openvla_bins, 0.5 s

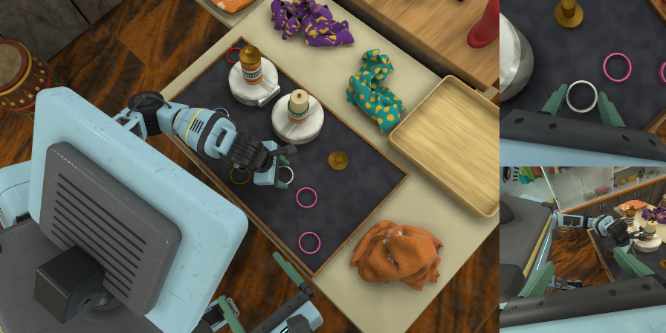R 4 199 619, -53 -56 64, 79 -59 14, 110. L 96 22 1007, 52 29 81, -10 96 -27, 57. Base. Camera 1004, -9 -29 -95

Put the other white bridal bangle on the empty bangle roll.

128 128 128 128 128 128 255 130 80 73 125 121 102 109 128 128 128
